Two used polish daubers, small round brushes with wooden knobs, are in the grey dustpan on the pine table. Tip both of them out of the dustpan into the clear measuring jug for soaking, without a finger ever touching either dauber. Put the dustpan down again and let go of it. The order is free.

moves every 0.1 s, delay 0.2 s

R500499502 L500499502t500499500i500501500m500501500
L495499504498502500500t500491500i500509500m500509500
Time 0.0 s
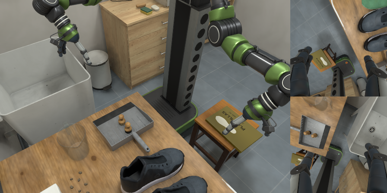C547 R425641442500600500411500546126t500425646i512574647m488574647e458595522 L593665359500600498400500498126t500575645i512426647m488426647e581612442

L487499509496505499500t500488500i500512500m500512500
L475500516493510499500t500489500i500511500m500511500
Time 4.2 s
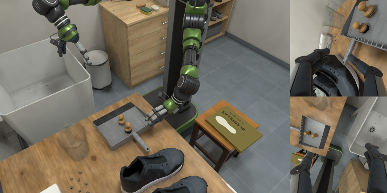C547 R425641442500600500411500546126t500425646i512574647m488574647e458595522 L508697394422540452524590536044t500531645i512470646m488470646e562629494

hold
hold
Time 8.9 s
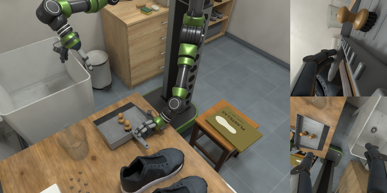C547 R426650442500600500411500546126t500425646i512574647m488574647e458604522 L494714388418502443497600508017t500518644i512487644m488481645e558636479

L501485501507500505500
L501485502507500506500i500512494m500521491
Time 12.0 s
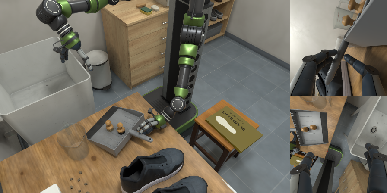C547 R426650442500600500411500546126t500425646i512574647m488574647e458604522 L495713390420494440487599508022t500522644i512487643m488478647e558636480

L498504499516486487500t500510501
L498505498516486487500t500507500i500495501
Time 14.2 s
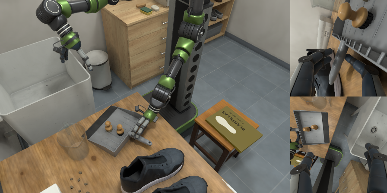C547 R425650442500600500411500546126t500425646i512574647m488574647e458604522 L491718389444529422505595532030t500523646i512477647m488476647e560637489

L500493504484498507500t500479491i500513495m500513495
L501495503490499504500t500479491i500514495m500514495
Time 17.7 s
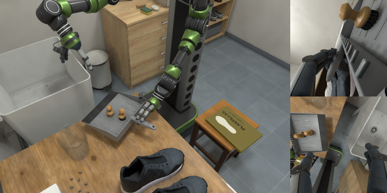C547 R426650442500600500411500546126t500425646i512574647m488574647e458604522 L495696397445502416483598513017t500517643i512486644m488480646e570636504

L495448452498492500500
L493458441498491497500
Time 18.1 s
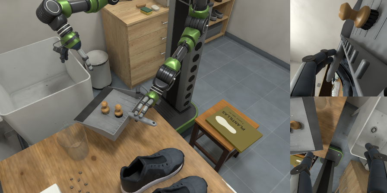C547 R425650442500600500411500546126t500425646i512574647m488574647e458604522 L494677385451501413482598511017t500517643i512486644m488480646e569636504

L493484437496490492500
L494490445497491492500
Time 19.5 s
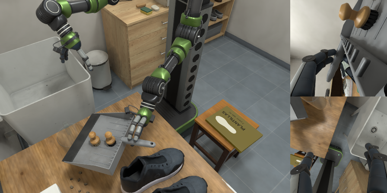C547 R425650442500600500411500546126t500425646i512574647m488574647e458604522 L490670354465501406495600503017t500517643i512486644m488480646e554636479

L492477513495501488500
L490474512495500487500
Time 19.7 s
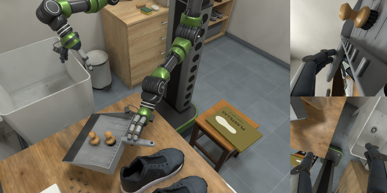C547 R425650442500600500411500546126t500425646i512574647m488574647e458604522 L490670354465501406497600502017t500517643i512486644m488480646e554636480

L489473510495500488500
L488473507496500489500
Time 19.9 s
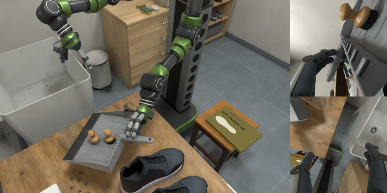C547 R425650442500600500411500546126t500425646i512574647m488574647e458604522 L489666356464501407504600500017t500517643i512486644m488480646e554636481

L487473506496500489500
L487474506496500490500
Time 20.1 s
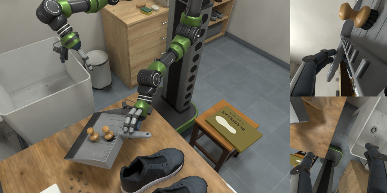C547 R425650442500600500411500546126t500425646i512574647m488574647e458604522 L487663358464501407511599497017t500517643i512486644m488480646e554636481

L486475507496500490500
L485475507496500490500
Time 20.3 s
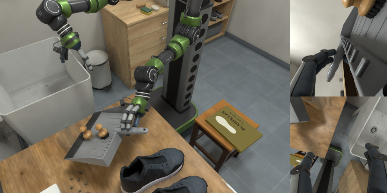C547 R425650442500600500411500546126t500425646i512574647m488574647e458604522 L485659358464501407518598495017t500517643i512486644m488480646e554636481

L483475507496500489500
L482475508495500488500t500479491m500523490
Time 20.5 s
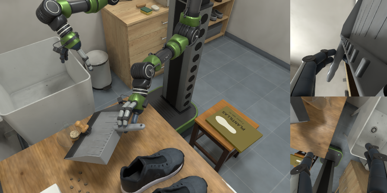C547 R425650442500600500411500546126t500425646i512574647m488574647e458604522 L483655359464502407524597493017t500517643i512486644m488480646e553636481

L480475508495500487500
L481478508495500489500
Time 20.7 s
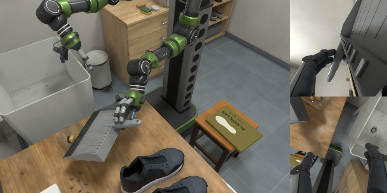C547 R426650442500600500411500546126t500425646i512574647m488574647e458604522 L480651360464502407529595490017t500517643i512486644m488480645e551636480

L484481507496499491500
L490488506
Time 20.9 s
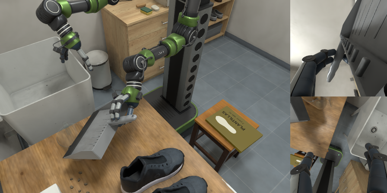C547 R425650442500600500411500546126t500425646i512574647m488574647e458604522 L477648361464502407536592488017t500517644i512486644m488480645e550636479

L495492504499500497500
hold
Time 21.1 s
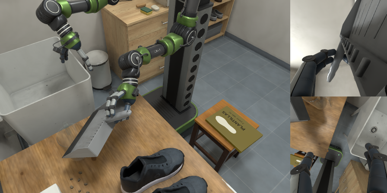C547 R425650442500600500411500546126t500425646i512574647m488574647e458604522 L474645362464501407542590485017t500517644i512486644m488480645e548635478

hold
hold
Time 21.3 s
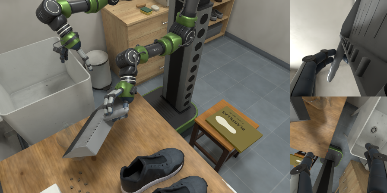C547 R425650442500600500411500546126t500425646i512574647m488574647e458604522 L473644363465501406544588485017t500517644i512486644m488480645e547635478

hold
L502499504500501502500
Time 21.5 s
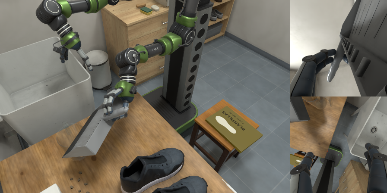C547 R426650442500600500411500546126t500425646i512574647m488574647e458604522 L473643363465502407545588485017t500517644i512486644m488480645e547635478

L504501507501504505500
L509504512503507509500
L513508517505511512500
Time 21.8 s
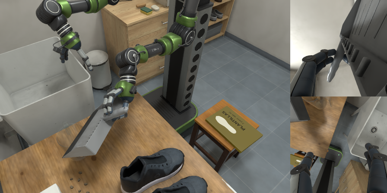C547 R425650442500600500411500546126t500425646i512574647m488574647e458604522 L473643363464502407544588485017t500517644i512486644m488480645e547635478

L517513522507514515500
L518517524508515516500
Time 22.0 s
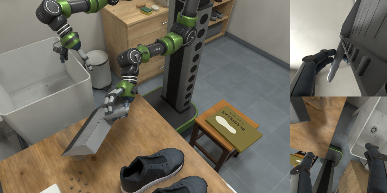C547 R425650442500600500411500546126t500425646i512574647m488574647e458604522 L474644364462501408541590484017t500517644i512486644m488480645e549636480

L519522526509516517500
L519526526509516517500
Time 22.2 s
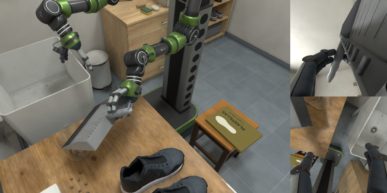C547 R425650442500600500411500546126t500425646i512574647m488574647e458604522 L476646367455502411533593485017t500517644i512486644m488480645e554637483

L519532526510517517500
L519537525511517516500
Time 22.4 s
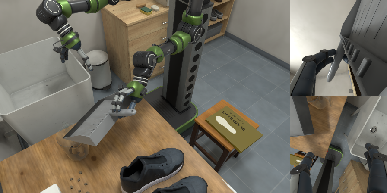C547 R426650442500600500411500546126t500425646i512574647m488574647e458604522 L479650371448502415524596488017t500517644i512486644m488480645e558637488

L520544525511517515500
L520550526511516514500
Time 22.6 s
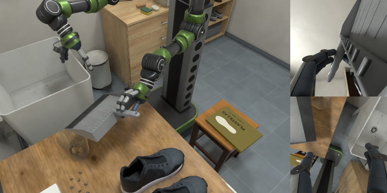C547 R426650442500600500411500546126t500425646i512574647m488574647e458604522 L481654375440502420515599491017t500517644i512486644m488480645e562637492

L519556525510515512500
L517561524508514509500
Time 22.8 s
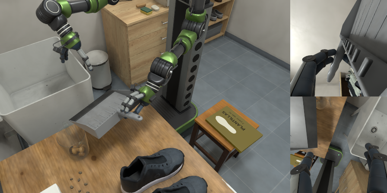C547 R425650442500600500411500546126t500425646i512574647m488574647e458604522 L484661379432502426507600497017t500517644i512486644m488480645e564637496

L514564519506513506500
L511566516504510503500
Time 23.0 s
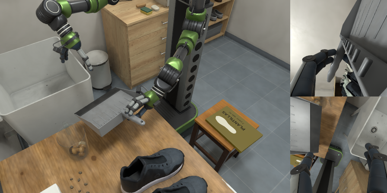C547 R426650442500600500411500546126t500425646i512574647m488574647e458604522 L487670382426501432500600502017t500517644i512486644m488480645e564637498

L508566511502507501500
L505564508501505500500
